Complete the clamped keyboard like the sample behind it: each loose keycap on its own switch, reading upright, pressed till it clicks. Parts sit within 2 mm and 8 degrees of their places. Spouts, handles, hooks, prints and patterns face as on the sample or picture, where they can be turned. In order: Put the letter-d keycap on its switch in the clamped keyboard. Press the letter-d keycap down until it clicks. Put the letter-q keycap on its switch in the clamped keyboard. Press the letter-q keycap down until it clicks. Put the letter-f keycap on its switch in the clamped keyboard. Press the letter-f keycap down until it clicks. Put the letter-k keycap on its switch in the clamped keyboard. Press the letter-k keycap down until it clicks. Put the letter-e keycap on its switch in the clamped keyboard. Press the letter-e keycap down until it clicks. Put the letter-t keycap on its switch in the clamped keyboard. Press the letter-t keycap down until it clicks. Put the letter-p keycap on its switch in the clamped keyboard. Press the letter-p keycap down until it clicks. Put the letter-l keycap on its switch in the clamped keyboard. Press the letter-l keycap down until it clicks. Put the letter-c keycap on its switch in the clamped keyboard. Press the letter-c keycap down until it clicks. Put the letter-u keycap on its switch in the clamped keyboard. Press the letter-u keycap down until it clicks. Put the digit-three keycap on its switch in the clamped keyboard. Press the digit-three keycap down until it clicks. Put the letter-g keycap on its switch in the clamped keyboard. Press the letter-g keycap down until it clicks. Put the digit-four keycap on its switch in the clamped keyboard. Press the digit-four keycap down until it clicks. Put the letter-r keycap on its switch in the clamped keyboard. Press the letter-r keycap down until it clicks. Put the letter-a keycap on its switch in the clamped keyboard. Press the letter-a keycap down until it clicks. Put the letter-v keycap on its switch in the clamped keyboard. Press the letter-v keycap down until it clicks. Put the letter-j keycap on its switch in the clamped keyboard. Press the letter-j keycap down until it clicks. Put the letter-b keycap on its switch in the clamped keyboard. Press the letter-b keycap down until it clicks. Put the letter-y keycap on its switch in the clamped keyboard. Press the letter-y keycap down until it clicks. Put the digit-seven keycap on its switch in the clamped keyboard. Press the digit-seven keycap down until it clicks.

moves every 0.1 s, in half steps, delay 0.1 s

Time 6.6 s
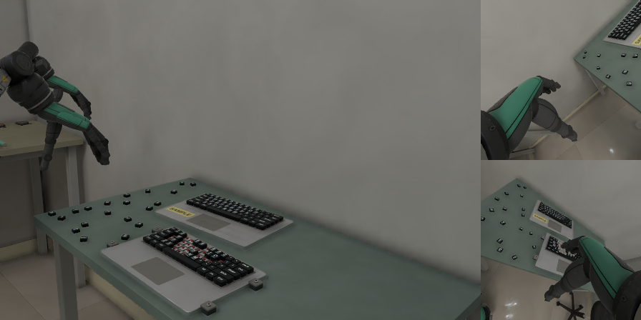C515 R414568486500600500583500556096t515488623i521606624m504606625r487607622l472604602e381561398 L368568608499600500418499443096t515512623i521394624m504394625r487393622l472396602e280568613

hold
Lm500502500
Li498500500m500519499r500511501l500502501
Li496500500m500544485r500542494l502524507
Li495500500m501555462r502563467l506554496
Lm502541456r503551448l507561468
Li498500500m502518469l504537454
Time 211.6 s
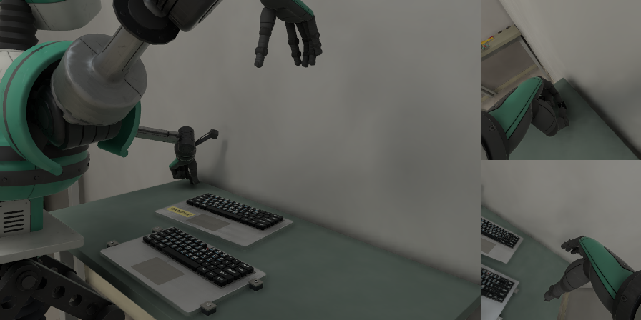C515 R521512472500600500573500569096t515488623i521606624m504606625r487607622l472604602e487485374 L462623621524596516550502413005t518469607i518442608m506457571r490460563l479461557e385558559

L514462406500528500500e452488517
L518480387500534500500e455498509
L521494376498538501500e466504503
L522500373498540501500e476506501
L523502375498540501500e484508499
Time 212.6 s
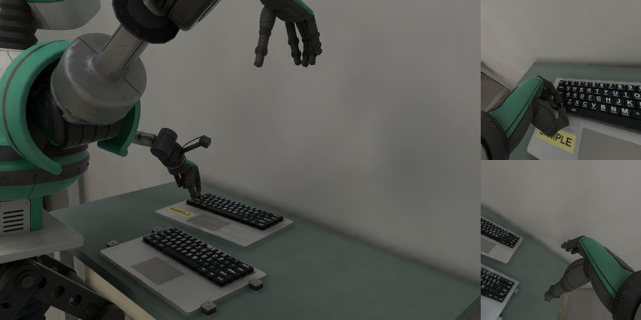C515 R520512472500600500573500569096t515488623i521606624m504606625r487607622l472604602e487485374 L473616559529596498487502401005t518468607i518442608m507457569r490459562l479461556e375560560

L522500378500540500500e526514489
L521500376500538500500e534514488
L521498376498538501500e539512485
L522500378498538501500e544514481
L523500379500538500500e547514477
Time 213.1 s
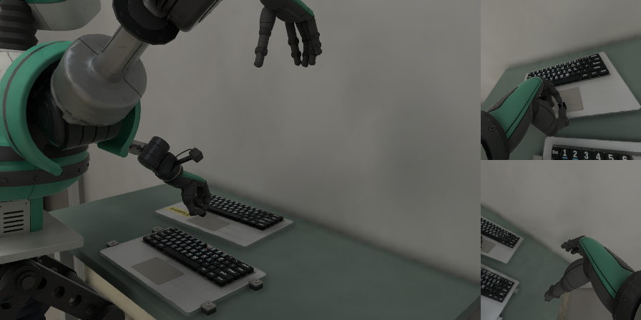C515 R520512472500600500573500569096t515488623i521606624m504606625r487607622l472604602e487485374 L479616525526596488452501412005t518468607i518442608m506457569r490459562l479461556e385564556

L521504385500536500500e548514474
L519510402499532498500e540514476
L514516424497524499500e531514478
L508518452498514501500
L504516476500508500500
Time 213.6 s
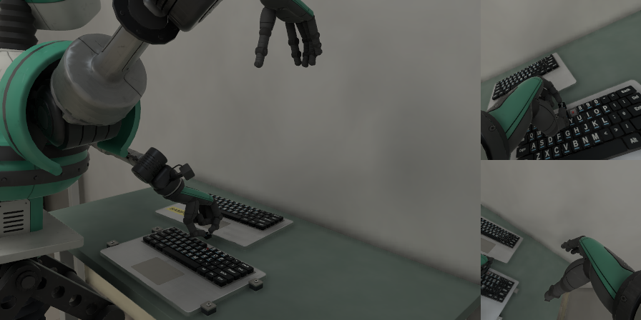C515 R520512472500600500573500569096t515488623i521606624m504606625r487607622l472604602e487485374 L484618498521596480430501429005t518469607i518442608m506457569r490459562l479461556e395567550

hold
L499502498
hold
hold
L499502503483502484500
L499504503470502470500
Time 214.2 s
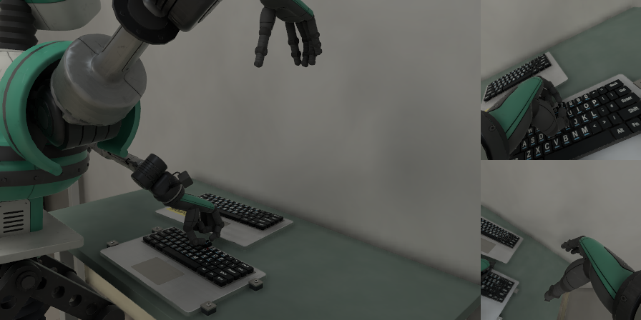C515 R521512472500600500573500569096t515488623i521606624m504606625r487607622l472604602e487485374 L484620496523595479428502431005t518469607i518442608m506457569r490459562l479461556e392569550

L495506504476500478500
L496504502491500491500
L500508500
L502512499
hold
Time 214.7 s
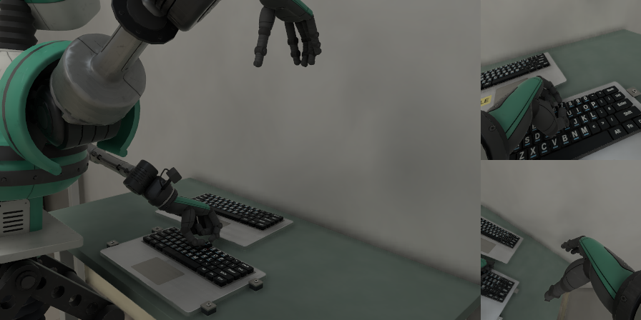C515 R520512472500600500573500569096t515488623i521606624m504606625r487607622l472604602e487485374 L484622496534588466428502431005t518469607i518442608m506457569r490459562l479461556e385571551

hold
L500502500
hold
Li500502499r500500499l500499499
L500502500i500501500r500500499l500499500
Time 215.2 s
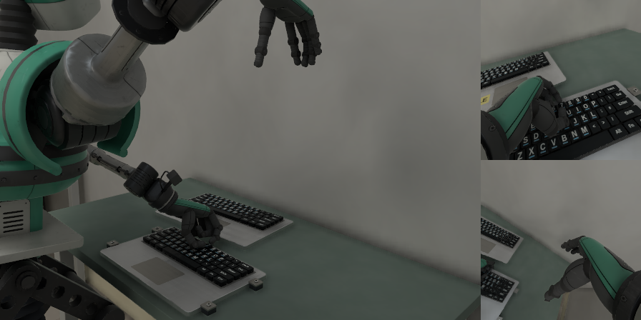C515 R520512472500600500573500569096t515488623i521606624m504606625r487607622l472604602e487485374 L484622496534588466428502431005t518468606i518441608m506457569r490459562l479461556e385571551

L500504500t500501500i500499500r500500501l500501500
Lt500502500r500500501l500501501
L501502502t500503501i500498500
L500496500t500504501i500497500e504492505
L499490498501500502500t499507502i499493499m500500501
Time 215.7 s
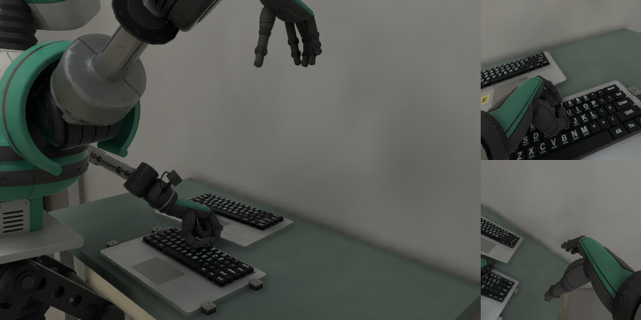C515 R520512472500600500573500569096t515488623i521606624m504606625r487607622l472604602e487485374 L484622496534588466428502431007t518469606i518440608m506457569r490459563l479461557e386571551

L494488492509500513500t498512500i498488499m500500503r500500502l500500501
L488490484517500525500t497513501i498485499m500500504l500500502
L486490480522500531500t499508500i499489500
L486492480525502532500m500500502r500500502l501500502
L486496480525502532500r500501501e564486475
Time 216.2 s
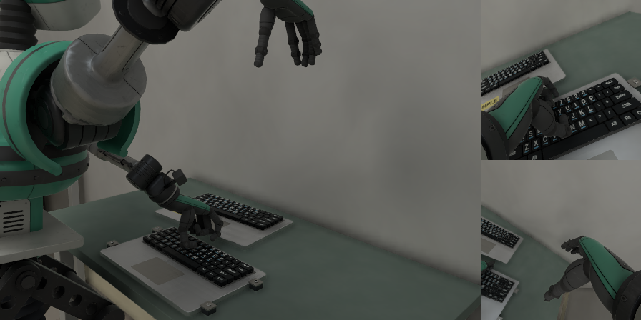C515 R520512472500600500573500569096t515488623i521606624m504606625r487607622l472604602e487485374 L481620493517596478428497431029t516484607i516423607m506457573r490459565l478461559e397568548

L485502483521500530500r500501501e557486472
L490502489514500520500e535492481
hold
hold
hold
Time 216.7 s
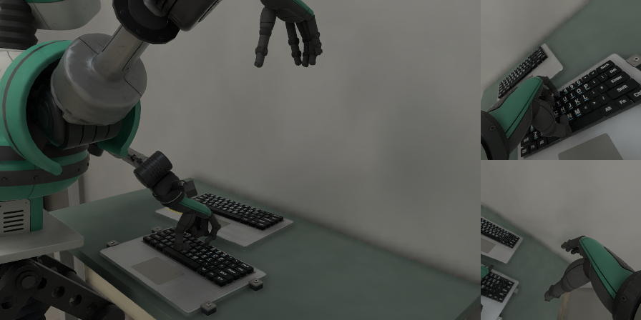C515 R520512472500600500573500569096t515488623i521606624m504606625r487607622l472604602e487485374 L478620491500600491428494431030t516484607i516423608m506457574r490460566l479461560e405566544

hold
hold
L499504498487500502500
L498512496479498502500
L496526497485498501500
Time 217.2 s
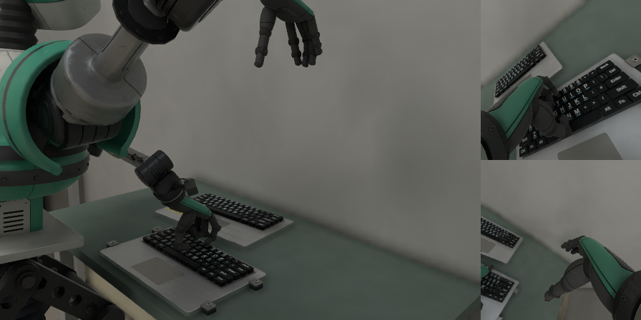C515 R521512472500600500573500569096t515488623i521606624m504606625r487607622l472604602e487485374 L478621490499599483428488431029t516484607i516423607m506457574r490460566l479461560e402567545

L495538498
L494536496
Li499498505
L493530495i498497506
Li498497507
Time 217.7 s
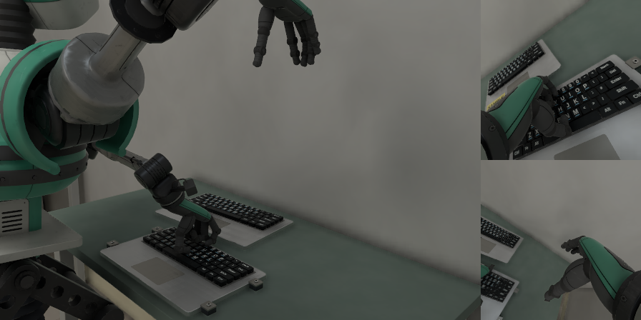C515 R520512472500600500573500569096t515488623i521606624m504606625r487607622l472604602e487485374 L478623491502598482429489431028t516484607i517424603m506457574r490460566l479461560e401569545

L493526495t499504503i497493511
L495506498t498508509i497489516
L496484500t499506508i498489515
L492480502499500507500t500503504e504488507
L484480503504500505500t500501501i499488505e504486509
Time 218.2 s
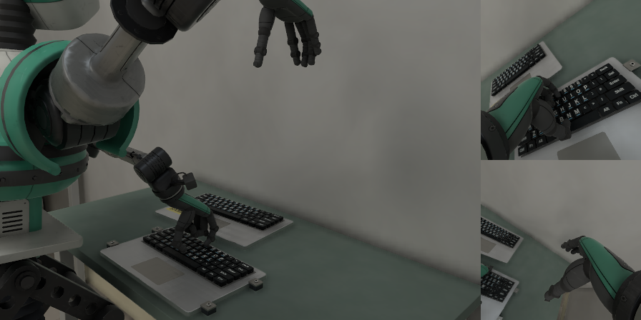C515 R520512472500600500573500569096t515488623i521606624m504606625r487607622l472604602e487485374 L477619490501598482429488431037t515491615i515420618m506457574r490460566l479461560e402567546

L471460505511500504500i499490502e505480511
L463434502514502502500i500499498
L461428502518502500500i500503497
L463436502518500500500
L472456502513500500500i500502498
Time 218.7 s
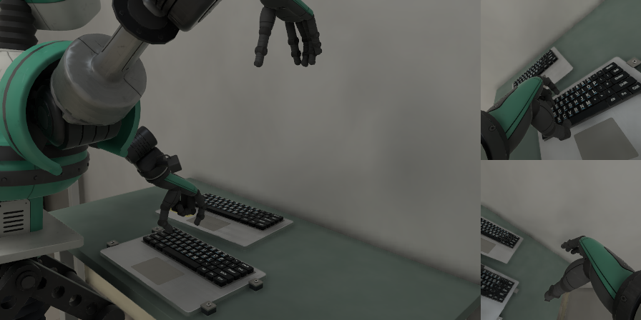C515 R520512472500600500573500569096t515488623i521606624m504606625r487607622l472604602e487485374 L468604492500600495428497430041t515491615i515415617m506457574r490460566l479461560e404562548

L479476503509500500500
L487492502505500502500
hold
hold
hold
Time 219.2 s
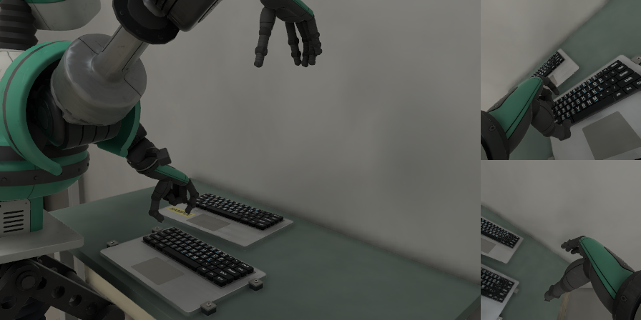C515 R520512472500600500573500569096t515488623i521606624m504606625r487607622l472604602e487485374 L466601492499600500428499430040t515491615i515416616m506457574r490460566l479461560e404561549

hold
hold
hold
hold
hold
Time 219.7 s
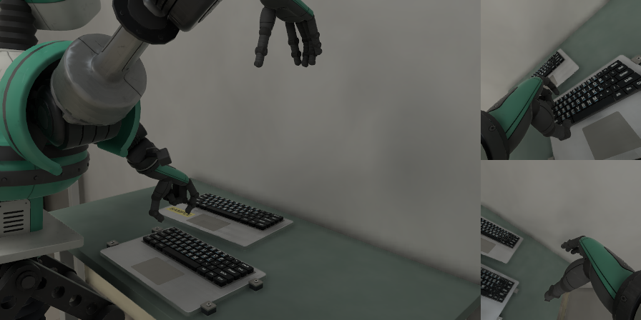C515 R520512472500600500573500569096t515488623i521606624m504606625r487607622l472604602e487485374 L466601492499600500428499430040t515491615i515416616m506457574r490460566l479461560e404561549

hold
hold
hold
hold
hold
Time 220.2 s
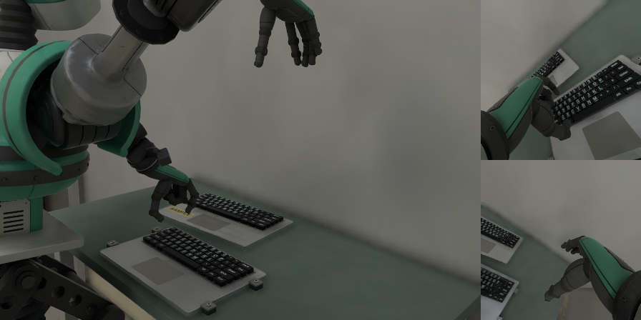C515 R520512472500600500573500569096t515488623i521606624m504606625r487607622l472604602e487485374 L466601492499600500428499430040t515491615i515416616m506457574r490460566l479461560e404561549

done
